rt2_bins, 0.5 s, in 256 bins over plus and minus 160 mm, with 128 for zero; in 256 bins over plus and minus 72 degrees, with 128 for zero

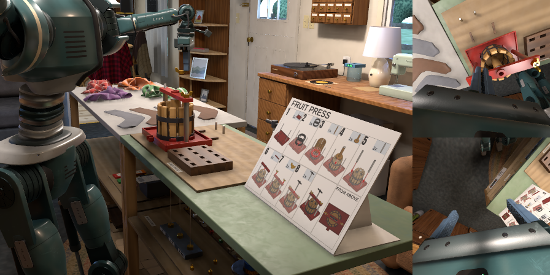R 381 -249 520, 0 0 -100, 0 100 0, 110. L 191 648 290, 1 1 -100, 13 -99 -1, 4. Base. Camera 724 -1062 519, -24 93 -28, 97 26 1

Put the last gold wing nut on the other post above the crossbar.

0 128 128 128 128 128 128 0 79 133 111 128 127 133 255 128 128 128
